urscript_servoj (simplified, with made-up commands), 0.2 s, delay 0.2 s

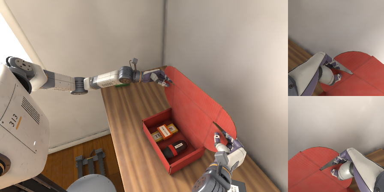R joints 45 46 -45 84 78 -19 61, 719 -203 246, 35 89 -28, 93 -36 0, 7, tips 15 33 125, 21 56 125, 4 53 125, -13 56 122, -28 65 109. L joints 29 32 -28 102 19 -37 103, 683 141 245, 53 -80 -28, -84 -55 0, 9, tips 15 -30 125, 21 -55 125, 4 -53 125, -13 -55 122, -27 -63 110. Torso joints 781. Camera 383 -387 735, 21 69 -69, 94 -35 -6
right: servoj([0.7893, 0.8060, -0.7889, 1.4664, 1.3643, -0.3310, 1.0667])
right: rq_move(238)
right: set_thumb([0.015, 0.033, 0.125])
right: set_index([0.021, 0.056, 0.125])
right: set_middle([0.004, 0.053, 0.125])
right: set_ring([-0.013, 0.056, 0.122])
right: set_little([-0.028, 0.065, 0.109])
left: servoj([0.5051, 0.5539, -0.4928, 1.7884, 0.3331, -0.6459, 1.7904])
left: rq_move(232)
left: set_thumb([0.015, -0.030, 0.125])
left: set_index([0.021, -0.055, 0.125])
left: set_middle([0.004, -0.053, 0.125])
left: set_ring([-0.013, -0.055, 0.122])
left: set_little([-0.027, -0.063, 0.110])
set_torso([0.781])

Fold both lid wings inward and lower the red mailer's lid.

right: servoj([0.5464, 0.6690, -0.4845, 1.7221, 0.5059, -0.6139, 1.6932])
right: rq_move(255)
right: set_thumb([0.016, 0.043, 0.122])
right: set_index([0.021, 0.051, 0.124])
right: set_middle([0.004, 0.051, 0.125])
right: set_ring([-0.012, 0.055, 0.122])
right: set_little([-0.028, 0.064, 0.109])
left: servoj([0.4093, 0.3589, -0.4256, 1.9274, -0.0616, -0.9452, 1.9118])
left: rq_move(255)
left: set_thumb([0.016, -0.046, 0.120])
left: set_index([0.021, -0.048, 0.123])
left: set_middle([0.004, -0.049, 0.123])
left: set_ring([-0.013, -0.053, 0.121])
set_torso([0.782])
